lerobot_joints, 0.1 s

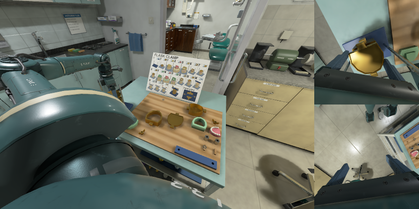R joints -20 138 36 111 -46 80 -139, 384 -243 326, 0 0 -100, 0 100 0, 110. L joints 74 108 -86 82 -83 80 -32, 234 680 118, 1 -1 -100, -10 -100 1, 101. Torso joints 438. Base. Head 50 40. Camera 84 66 515, 48 59 -65, 77 -64 0
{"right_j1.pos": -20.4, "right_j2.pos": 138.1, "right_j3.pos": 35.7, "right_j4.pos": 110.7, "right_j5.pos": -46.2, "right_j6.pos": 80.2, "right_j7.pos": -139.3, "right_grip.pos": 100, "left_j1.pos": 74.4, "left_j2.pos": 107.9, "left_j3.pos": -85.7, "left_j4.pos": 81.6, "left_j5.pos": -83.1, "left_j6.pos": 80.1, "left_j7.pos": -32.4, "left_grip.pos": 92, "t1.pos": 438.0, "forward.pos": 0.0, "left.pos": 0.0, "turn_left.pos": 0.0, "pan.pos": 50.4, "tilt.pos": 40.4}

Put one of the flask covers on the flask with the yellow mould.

{"right_j1.pos": -20.4, "right_j2.pos": 138.0, "right_j3.pos": 35.7, "right_j4.pos": 110.8, "right_j5.pos": -46.3, "right_j6.pos": 80.2, "right_j7.pos": -139.3, "right_grip.pos": 100, "left_j1.pos": 74.2, "left_j2.pos": 107.8, "left_j3.pos": -85.9, "left_j4.pos": 81.6, "left_j5.pos": -83.1, "left_j6.pos": 79.7, "left_j7.pos": -32.2, "left_grip.pos": 82, "t1.pos": 438.2, "forward.pos": 0.1, "left.pos": -0.1, "turn_left.pos": 0.0, "pan.pos": 50.4, "tilt.pos": 40.4}
